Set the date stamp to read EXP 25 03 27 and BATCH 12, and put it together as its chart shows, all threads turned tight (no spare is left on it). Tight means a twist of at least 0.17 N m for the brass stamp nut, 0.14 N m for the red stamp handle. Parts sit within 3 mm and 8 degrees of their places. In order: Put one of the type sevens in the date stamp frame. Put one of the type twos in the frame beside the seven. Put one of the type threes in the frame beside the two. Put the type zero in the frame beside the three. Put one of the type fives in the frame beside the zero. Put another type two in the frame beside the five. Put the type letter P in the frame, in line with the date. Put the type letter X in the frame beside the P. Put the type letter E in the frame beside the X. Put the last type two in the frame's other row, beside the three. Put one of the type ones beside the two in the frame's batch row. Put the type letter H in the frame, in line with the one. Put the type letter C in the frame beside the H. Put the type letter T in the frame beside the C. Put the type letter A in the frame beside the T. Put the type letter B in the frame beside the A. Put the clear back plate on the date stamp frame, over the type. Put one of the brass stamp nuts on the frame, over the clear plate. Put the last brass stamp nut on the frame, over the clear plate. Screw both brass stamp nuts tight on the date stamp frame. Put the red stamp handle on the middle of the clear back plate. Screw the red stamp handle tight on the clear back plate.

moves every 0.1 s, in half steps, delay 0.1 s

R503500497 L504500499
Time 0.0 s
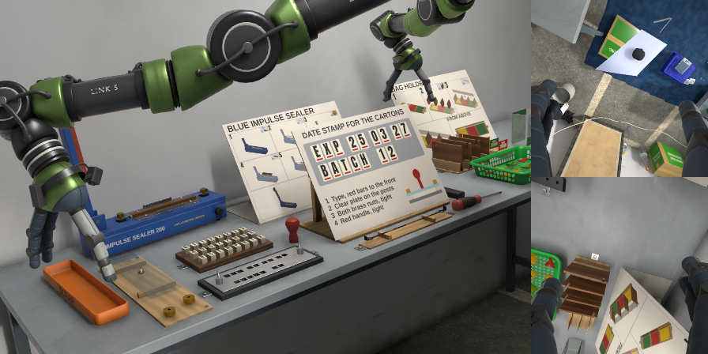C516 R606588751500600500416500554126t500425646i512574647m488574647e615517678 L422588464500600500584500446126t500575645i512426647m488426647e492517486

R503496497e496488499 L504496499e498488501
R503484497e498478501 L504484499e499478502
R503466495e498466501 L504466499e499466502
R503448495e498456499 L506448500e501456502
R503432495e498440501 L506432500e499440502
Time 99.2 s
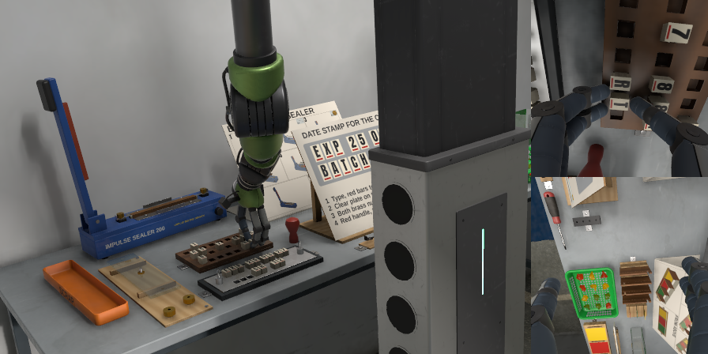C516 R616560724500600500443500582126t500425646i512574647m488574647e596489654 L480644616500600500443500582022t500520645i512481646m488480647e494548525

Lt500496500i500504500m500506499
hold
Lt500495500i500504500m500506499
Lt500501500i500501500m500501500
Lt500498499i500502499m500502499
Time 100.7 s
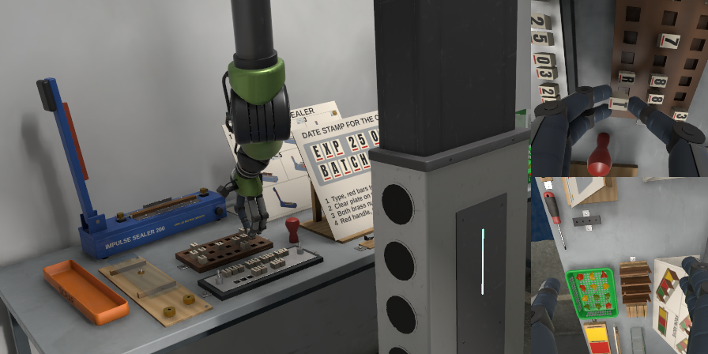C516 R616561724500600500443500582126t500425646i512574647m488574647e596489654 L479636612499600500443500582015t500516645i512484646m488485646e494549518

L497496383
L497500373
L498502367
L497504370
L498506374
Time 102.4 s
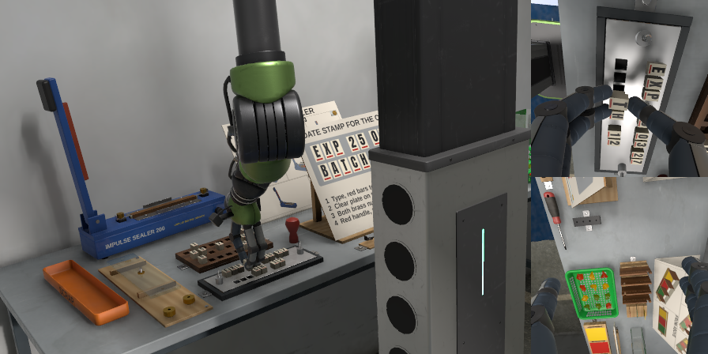C516 R615560724500600500443500582126t500425646i512574647m488574647e596489654 L479638571500600500443500582015t500516645i512484646m488485646e498547478

L500528497
L499526498
L499522498502500499500
hold
L500510497
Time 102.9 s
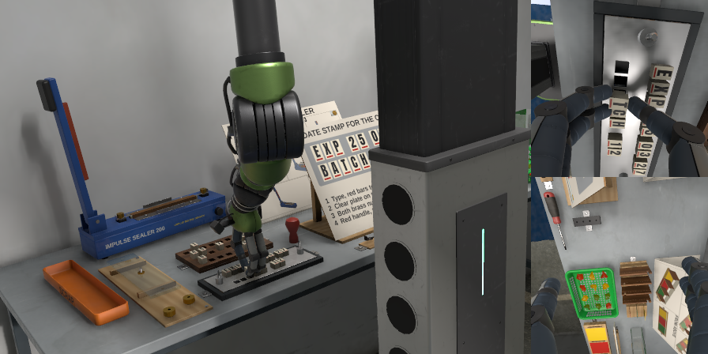C516 R615560724500600500443500582126t500425646i512574647m488574647e596489654 L479643571500600500443500582015t500516645i512484646m488485646e497548480

hold
hold
hold
hold
Lt500498499m500502500
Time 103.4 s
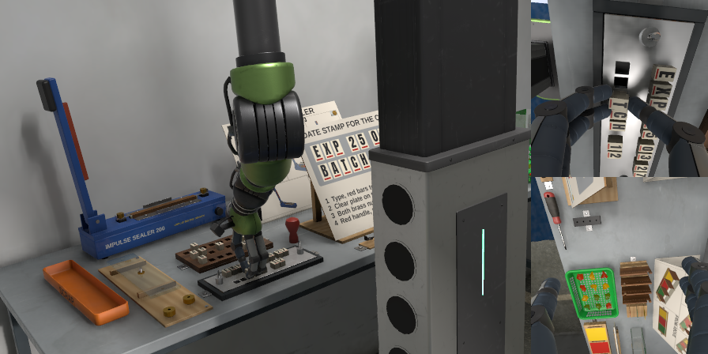C516 R616560724500600500443500582126t500425646i512574647m488574647e596489654 L479644571500600500443500582015t500516645i512484646m488484646e497548480

L499504496t500499500i500501500m500501500
Lt500501500i500499500m500499500
Lt500502500i500498500m500497500
L500502497t500502500i500498500
L499498498
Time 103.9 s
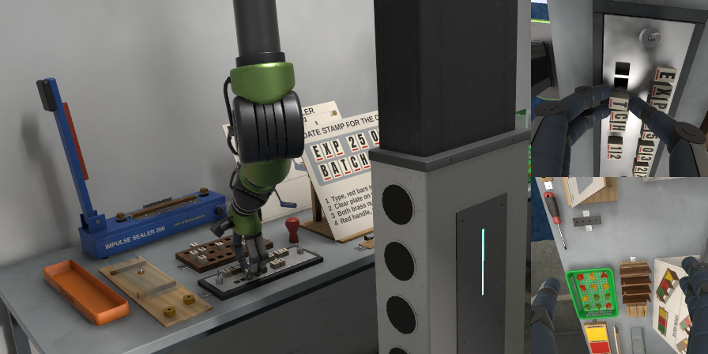C516 R616560724500600500443500582126t500425646i512574647m488574647e596489654 L479644571500600500443500582018t500518645i512482647m488483646e498548480

L499484498t500501500
L500472503t500501500
L501464530
L500464566t500501500
L500474604
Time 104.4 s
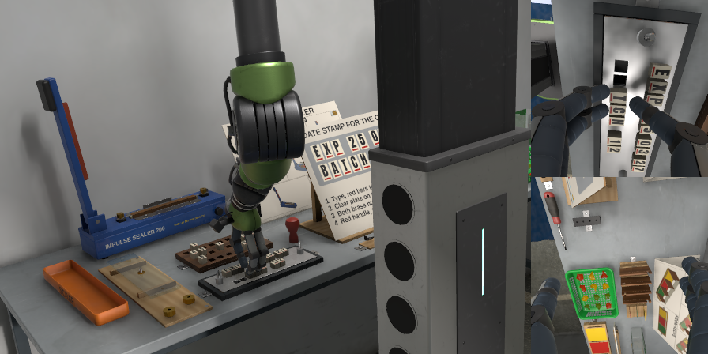C516 R615560724500600500443500582126t500425646i512574647m488574647e596489654 L479641572500600500443500582021t500519645i512481647m488481646e498548480

L500486630
L499494645
L499498651
L500498652
L500500650500498500500
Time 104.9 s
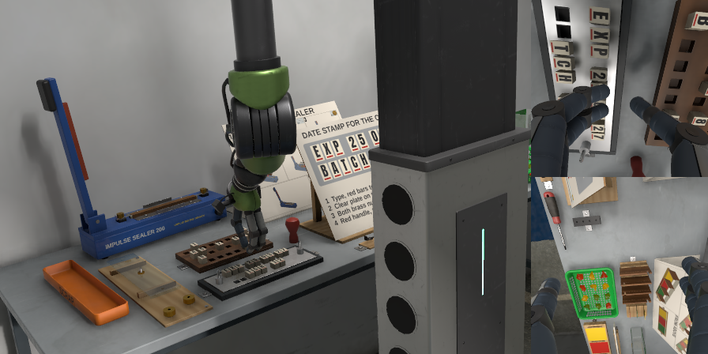C516 R615561724500600500443500582126t500425646i512574647m488574647e596489654 L479638595500600500443500582022t500520645i512481647m488481646e495551500

L500502642
L500504630
L498510605
L499516577
L500524546
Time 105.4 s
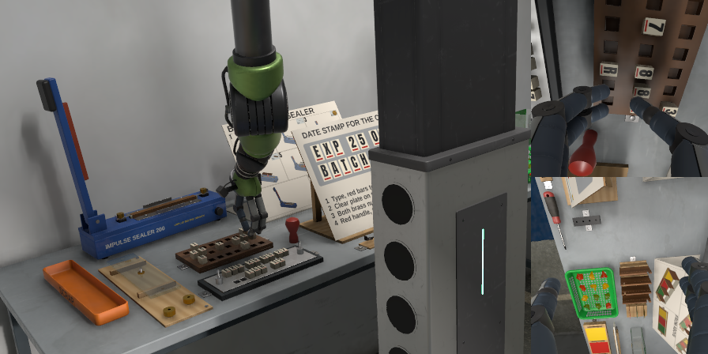C516 R616561724500600500443500582126t500425646i512574647m488574647e596489654 L479638622500600500443500582022t500520645i512481647m488481646e493547529

L502528522
L501528507
L500524500
hold
L500510497
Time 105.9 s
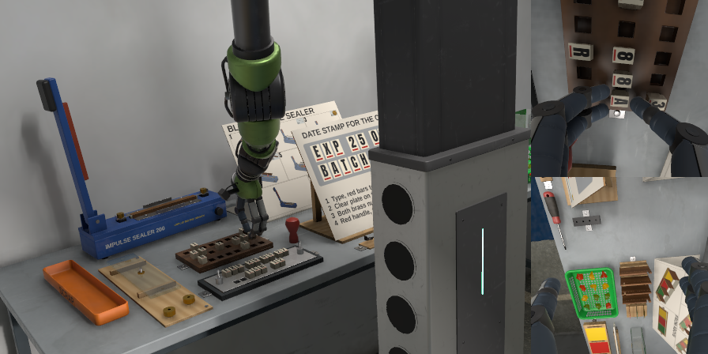C516 R616560724500600500443500582126t500425646i512574647m488574647e596489654 L479643628500600500443500582022t500520645i512481647m488481646e493543539

hold
hold
hold
hold
Lt500495500i500505500m500505500
L499500498
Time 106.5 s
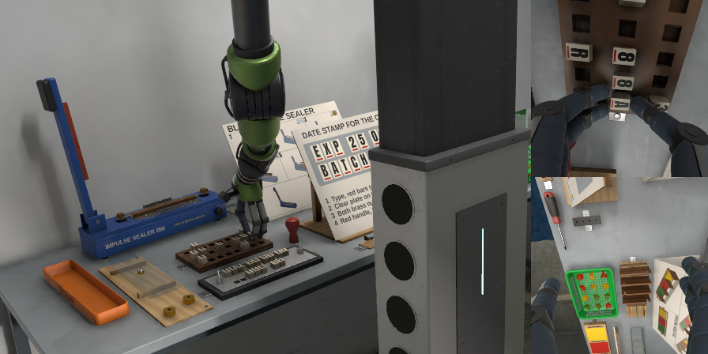C516 R616561724500600500443500582126t500425646i512574647m488574647e596489654 L479644628500600500443500582021t500520645i512481647m488482646e493543540

Lt500495500i500505500
Lt500499500i500501500m500501500
Lt500497498i500503498m500502499
hold
L499496498t500495499i500504499m500503499
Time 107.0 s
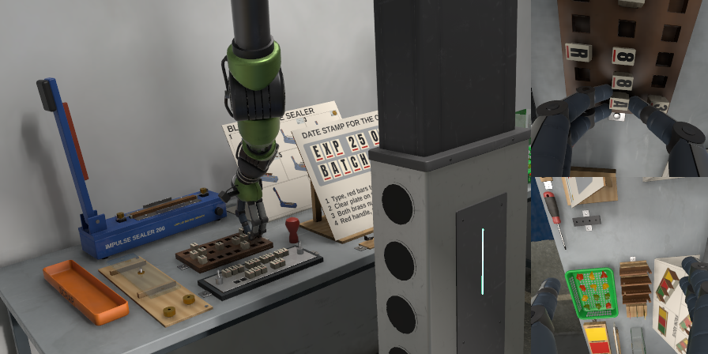C516 R616561724500600500443500582126t500425646i512574647m488574647e596489654 L479644628500600500443500582015t500517645i512484647m488485647e493543540

L499486498t500496499
L499474498
L499460496
L499456488
L499460473
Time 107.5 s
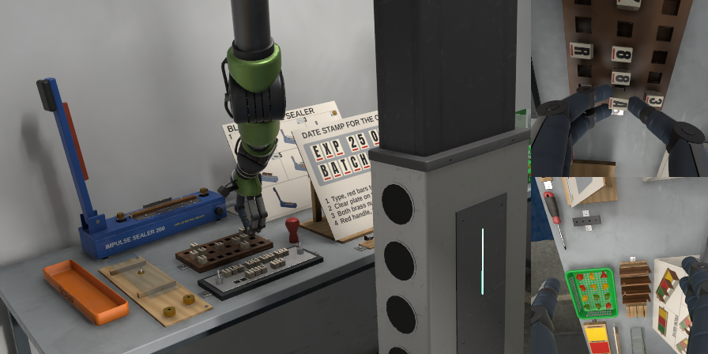C516 R616561724500600500443500582126t500425646i512574647m488574647e596489654 L478640628500600500443500582015t500516645i512484647m488485647e493544537

L496470450
L496482420
L494492395
L494496375
L491500365
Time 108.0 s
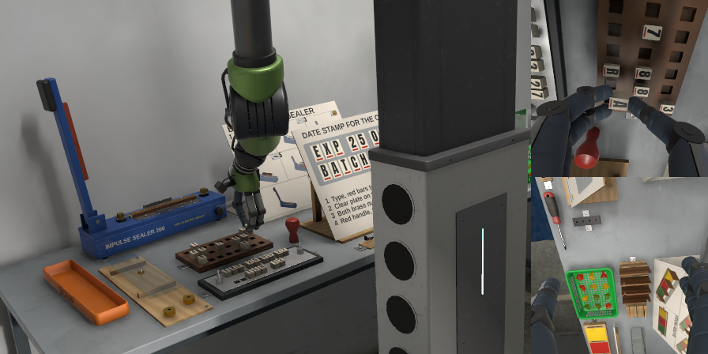C516 R616561724500600500443500582126t500425646i512574647m488574647e596489654 L478635616500600500443500582015t500516645i512484647m488485647e494548523

L492500359
L492502357
L492502357
L492504359
L491506365
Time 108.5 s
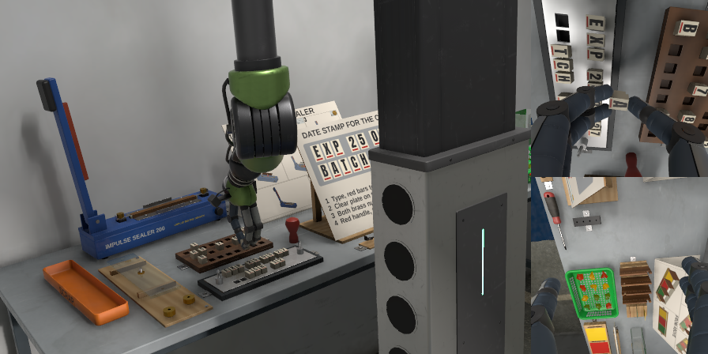C516 R616560724500600500443500582126t500425646i512574647m488574647e596489654 L476635590500600500443500582015t500516645i512484647m488485647e496550497

L494512378
L495520400
L497524428
L497520457
hold
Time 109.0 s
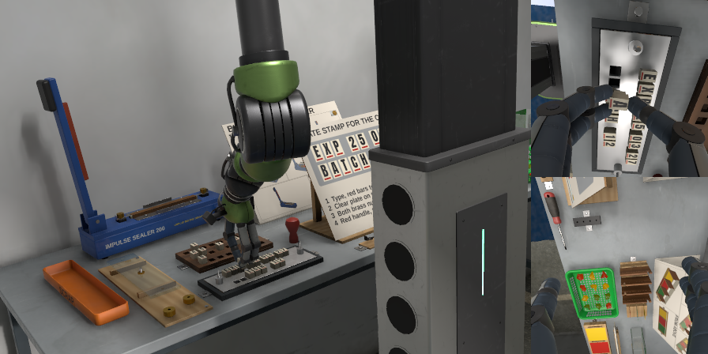C516 R616560724500600500443500582126t500425646i512574647m488574647e596489654 L475637570500600500442500582015t500516645i512484647m488485647e499547478

hold
hold
hold
hold
L500512497
L502520496
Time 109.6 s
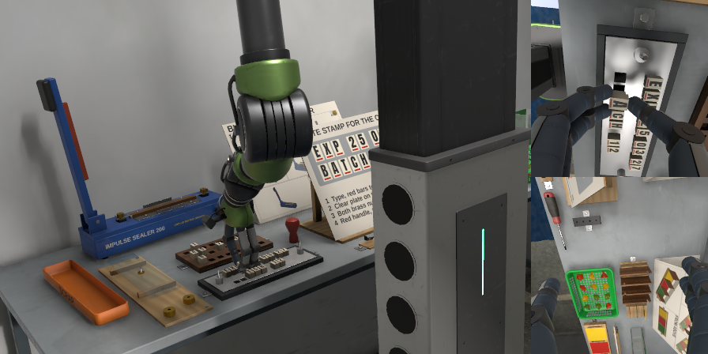C516 R615560724500600500443500582126t500425646i512574647m488574647e596489654 L475638569500600500443500582015t500516645i512484647m488485647e500547477

L500528497
L500528497
L500526497i500505498
L500522497
hold
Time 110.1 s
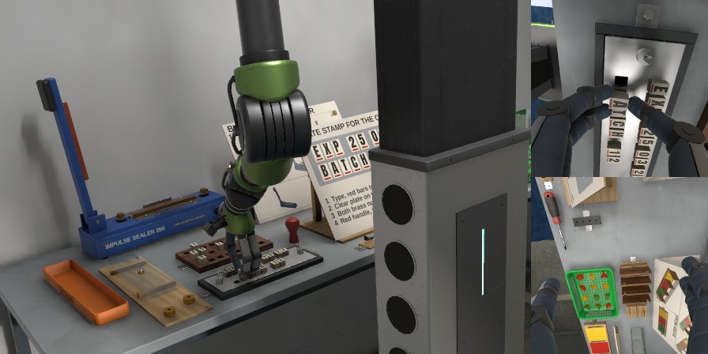C516 R615560724500600500443500582126t500425646i512574647m488574647e596489654 L475642569500600500443500582014t500516645i512484647m488485646e499547478

L500510497
hold
hold
hold
hold
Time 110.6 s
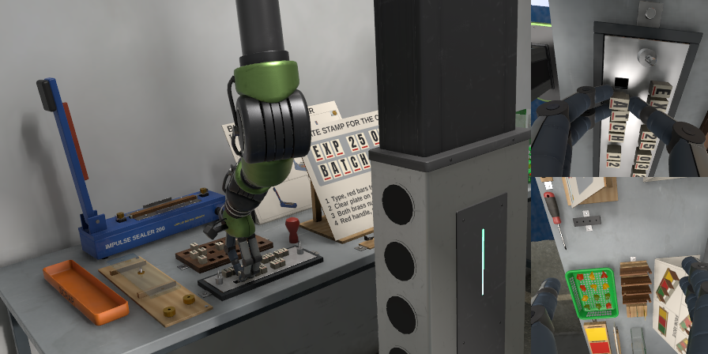C516 R615560724500600500443500582126t500425646i512574647m488574647e596489654 L475644569500600500443500582015t500517645i512485647m488485646e499548479

Lt500498500i500502500m500501500
L499504498t500501500i500501500m500501500
Lt500501500i500499500m500498500
Lt500503500i500497500m500497500
L500500497
L500496497
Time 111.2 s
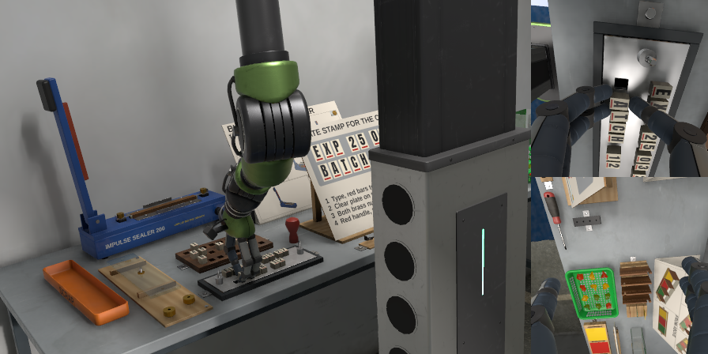C516 R616560724500600500443500582126t500425646i512574647m488574647e596489654 L475644569500600500443500582018t500519646i512483647m488483647e499548479

L500484497m500499500
L496474501m500499500
L481466518
L463466537
L441474561
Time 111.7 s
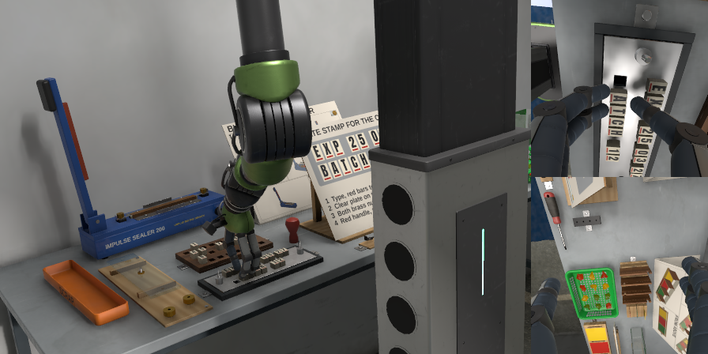C516 R616560724500600500443500582126t500425646i512574647m488574647e596489654 L475641569500600500443500582022t500520646i512481647m488481647e500547478

L425484579
L414494588
L411498590
L416504584
L425506573
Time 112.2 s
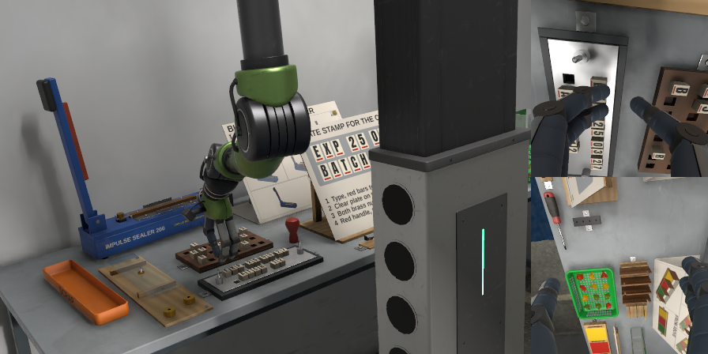C516 R615560724500600500443500582126t500425646i512574647m488574647e596489654 L462637583500600500442500582022t500520646i512481647m488481647e498550493

L443512557
L458516540
L476524524
L487530510
L494530502
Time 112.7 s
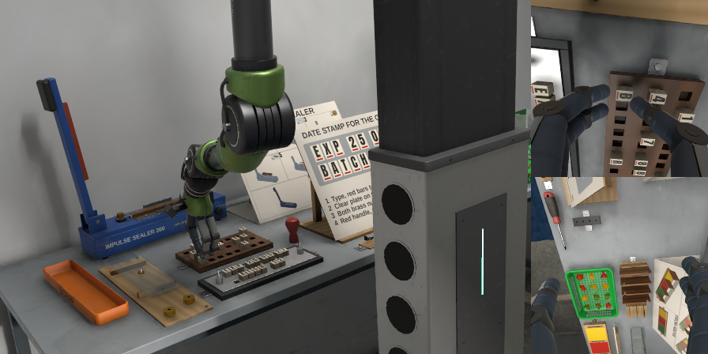C516 R615560724500600500443500582126t500425646i512574647m488574647e596489654 L451640595500600500443500582022t500520646i512481647m488481647e493550507

L499526498
L499518498
hold
hold
hold
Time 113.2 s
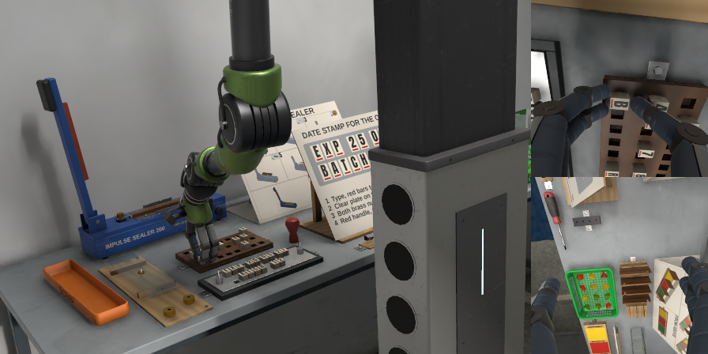C516 R616560724500600500443500582126t500425646i512574647m488574647e596489654 L450644595500600500442500582022t500520646i512481647m488481647e492550510

hold
hold
Lt500495500i500507499m500505500
hold
Lt500495500m500506500
Lt500499500i500501500m500501500
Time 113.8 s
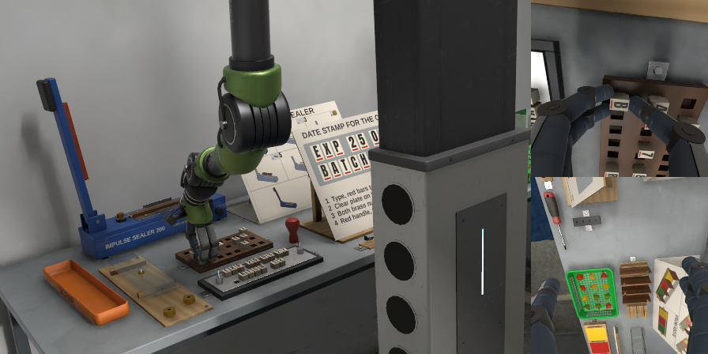C516 R615560724500600500443500582126t500425646i512574647m488574647e596489654 L450644595500600500443500582016t500518646i512485647m488484647e492550510

Lt500495498i500503499m500503499
hold
L500496497t500496498
L500486497
L500472497
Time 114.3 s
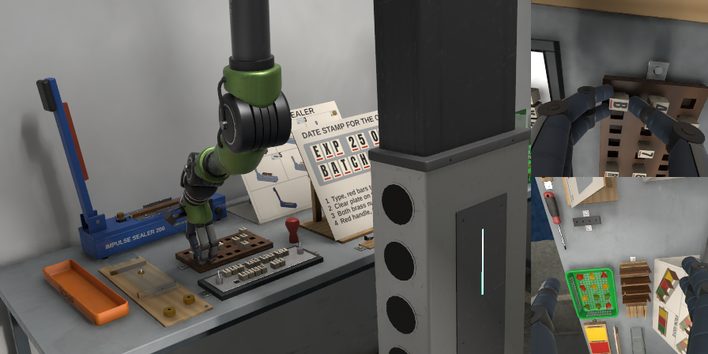C516 R615560724500600500443500582126t500425646i512574647m488574647e596489654 L450644595500600500443500582015t500517645i512485647m488485647e492550510

L500460497
L504456492
L512462480
L526472462
L543484438
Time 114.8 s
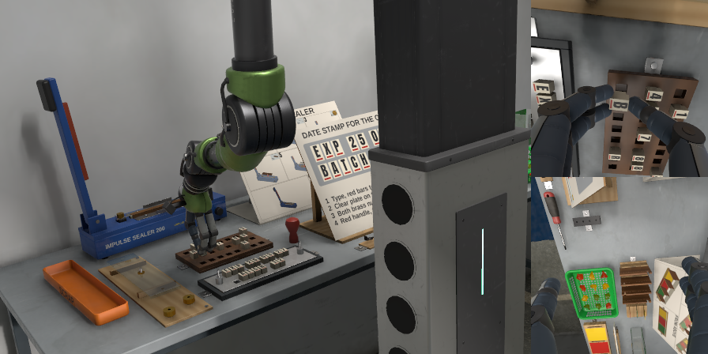C516 R616561724500600500443500582126t500425646i512574647m488574647e596489654 L451636594500600500443500582015t500517645i512485647m488485647e493551506

L557492420
L569496403
L574500397
L574504397
L567512407
